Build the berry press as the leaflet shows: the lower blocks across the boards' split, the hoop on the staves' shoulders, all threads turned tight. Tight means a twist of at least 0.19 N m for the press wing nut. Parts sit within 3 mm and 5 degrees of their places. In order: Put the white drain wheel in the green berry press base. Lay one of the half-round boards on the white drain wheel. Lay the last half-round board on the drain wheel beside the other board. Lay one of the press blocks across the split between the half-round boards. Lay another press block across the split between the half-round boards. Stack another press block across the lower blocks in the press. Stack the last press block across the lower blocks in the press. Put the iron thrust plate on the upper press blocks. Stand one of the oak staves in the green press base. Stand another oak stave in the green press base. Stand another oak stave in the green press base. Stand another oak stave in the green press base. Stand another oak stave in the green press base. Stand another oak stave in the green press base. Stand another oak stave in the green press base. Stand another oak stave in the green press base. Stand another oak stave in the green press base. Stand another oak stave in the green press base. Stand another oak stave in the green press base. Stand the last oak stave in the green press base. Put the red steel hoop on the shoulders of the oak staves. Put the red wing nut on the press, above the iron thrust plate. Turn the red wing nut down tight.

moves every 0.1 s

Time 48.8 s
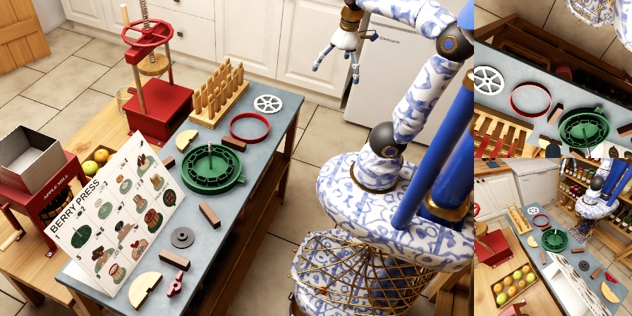C548 R593699534501600499453500412142t500418647i571541647m429541647e643635470

hold
R500497500
R500490500e500491500
R500483500e500482500
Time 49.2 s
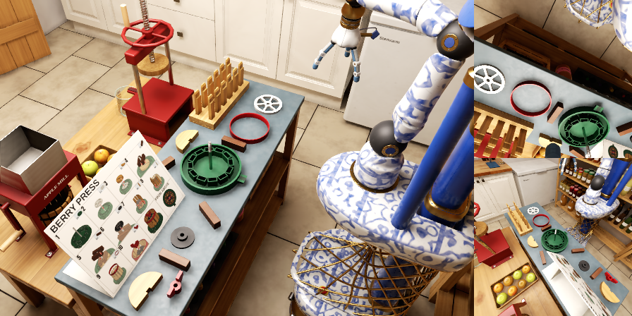C548 R593696534501600499453500412142t500418647i571541647m429541647e643634470

R500480500e500478500
R500483500e500480500
R500489500e500487500
hold
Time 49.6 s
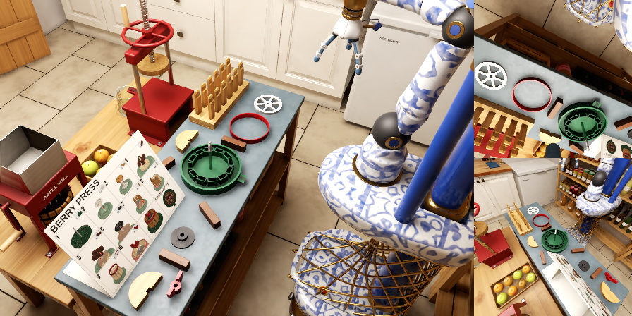C548 R593690534501600499453500412142t500418647i571541647m429541647e643625470

hold
hold
hold
hold
B505506501
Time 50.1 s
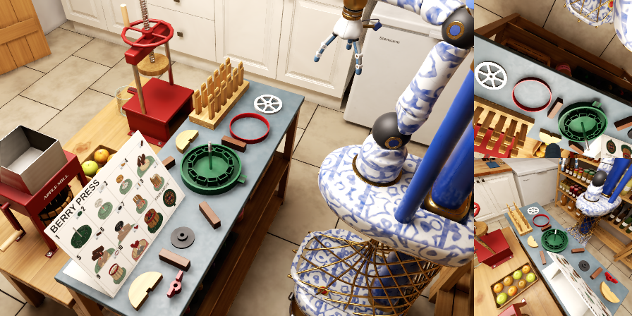C548 R593690534500600499453500412142t500418647i571541647m429541647e643625470

B513515503
B522525505
B530534507
B536541508
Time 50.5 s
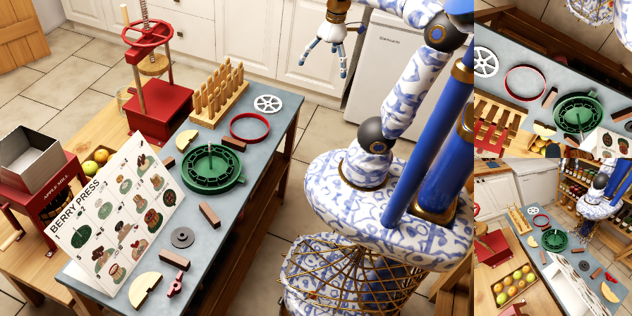C548 R577690528500600499455500411142t500418647i571541647m429541647e630625466

B538544509
B538544509
B537543509
B534538508
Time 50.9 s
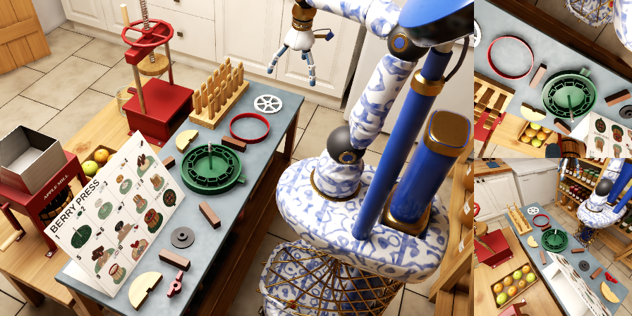C548 R550690517501600499457500410142t500418647i571541647m429541647e606625456

B527531507
B519522505
B511512502
hold
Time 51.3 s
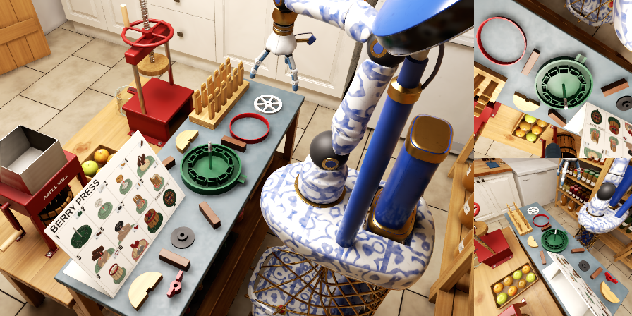C548 R539690512501600500458500409142t500418647i571541647m429541647e593625451

hold
hold
hold
hold
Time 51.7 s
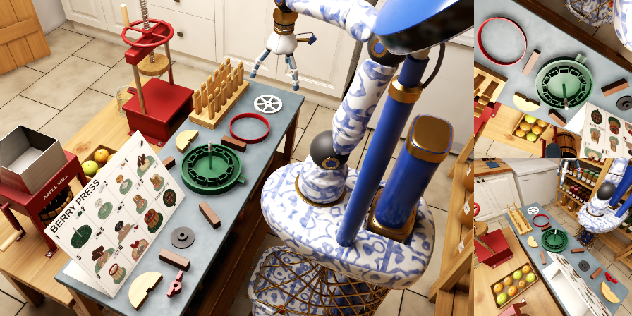C548 R540690512501600499458500409142t500418647i571541647m429541647e593625451

hold
hold
hold
R500505505500502500500t500505500i495497500m505497500
R500512511500505500500t500511500i491495500m509495500
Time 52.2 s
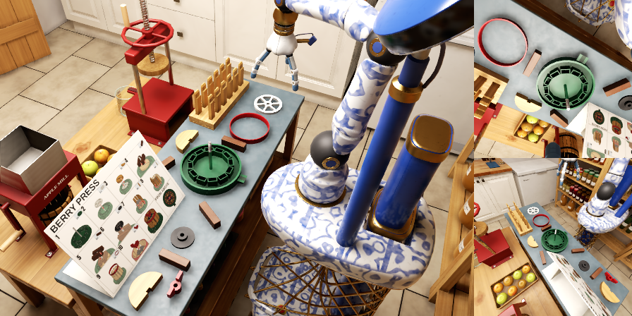C548 R540692514501600499456500410141t500421647i568539647m432539647e592625451

R500523520501511500500t500512500i490494500m510494500
R501533528501517500500t500510500i491495500m509495500
R502539534501521500500t500507500i491495500m509495500
R503541537501524500500t500505500i491495500m509495500
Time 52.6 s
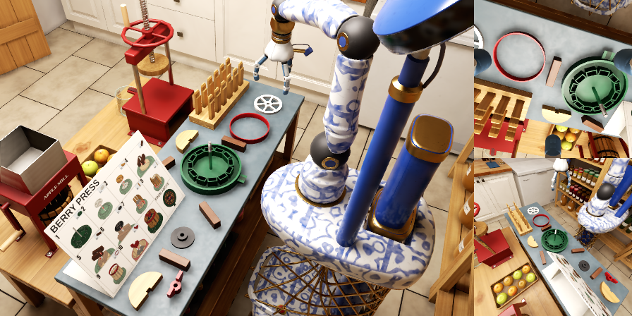C548 R540707526500600499434499425114t500434647i556532647m444532647e575623454

R504541538501526500500t500505500i491495500m509495500
R504541539502527500500t500506500i491495500m509495500
R504541540502528500500t500507500i491495500m509495500
R505542540502529500500t500508500i491494500m509494500
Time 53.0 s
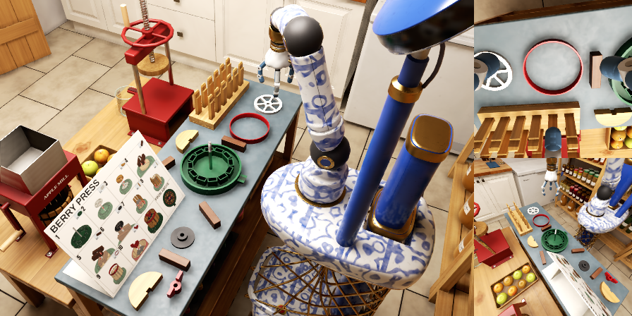C548 R541725543501600499409500458093t500441647i545526647m454526647e546630466

R504542540502529500500t500508500i490494500m510494500
R504542540502529501500t500508500i490494500m510494500
R503541540501528501500t500508500i489494500m511494500
R503541540501527501500t500508500i494497500m506497500e480540543
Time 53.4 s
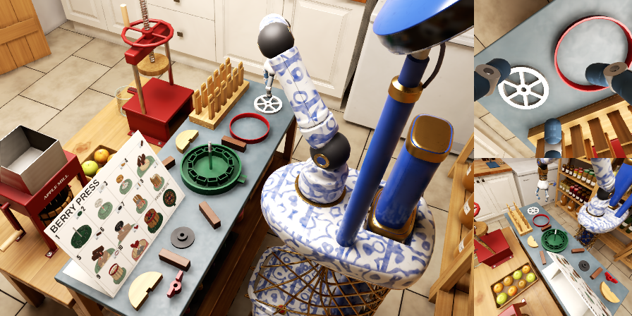C548 R542744560500600499400500500069t500451647i534520647m466520647e532645486

R502540541502526501500t500511500i495497500m505497500
R502540541502525500500t500512499i496498499m504498499
R501540541501523500500t500503499i495497498m505497498
R500539541501520501500t500513496i481489493m519489493
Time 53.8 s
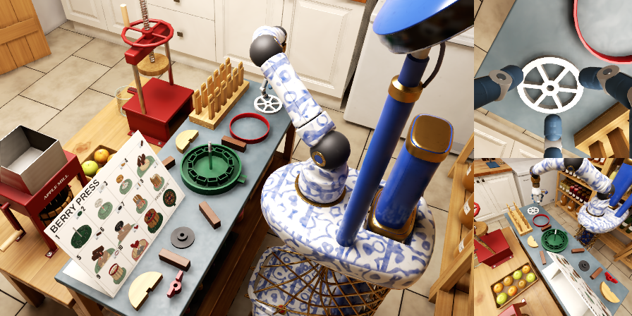C548 R543761578501600499406501535054t500461646i529517646m471517646e528664503

R500537539502512501500t500504500i500500501m501500500
R500533534502505501500t500510499i492495498m508495498
R499527525t500498502i509505503m491505503e509533521
R499521517
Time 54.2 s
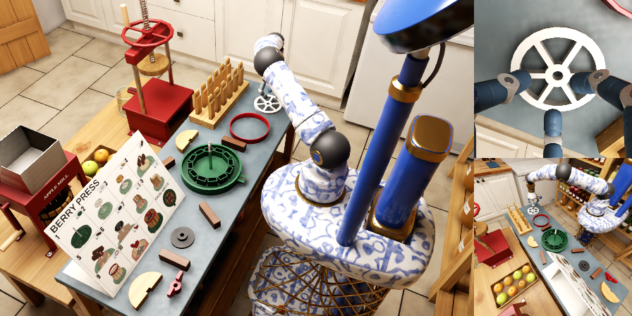C548 R543775591500600499410501543042t500469646i524514645m476514645e532682516

R499512509
hold
hold
hold
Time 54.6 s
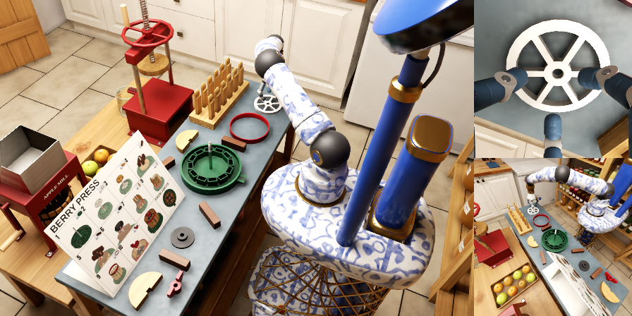C548 R543777593500600500410500543051t500466647i529517647m471517646e533685517

hold
R497516502499500501500t500503500i498499500m502499500
R495532503t500508500i493496500m507496500
R497530502t500512500i490494500m510494500
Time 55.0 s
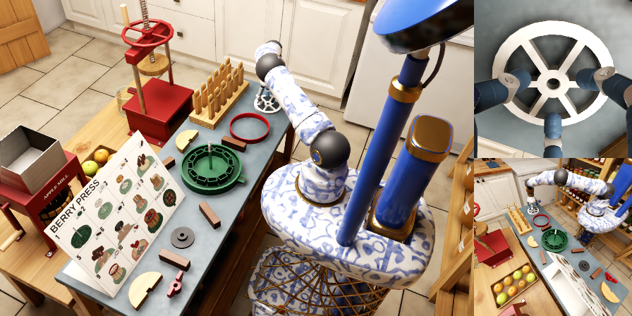C548 R541786594499600499410500543043t500471647i526515647m474515646e534690519

R499518500t500511500i490494500m510494500
R500509500t500503499i497498499m503498499
Rt500506498i492496497m507496497
R500501500t500511495i488493494m512493494
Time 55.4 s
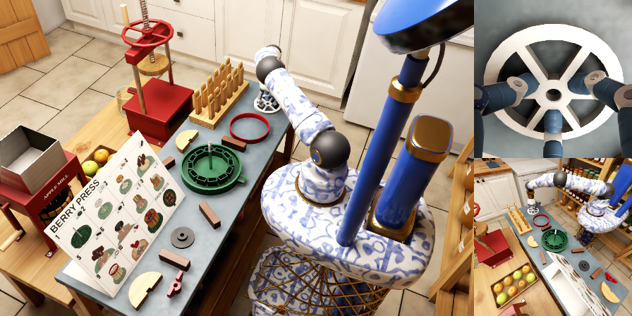C548 R541789594499600499410500543028t500478646i519511646m481511646e534693520

hold
Rt500508497i491494496m509494496
hold
R499496499
R498481497
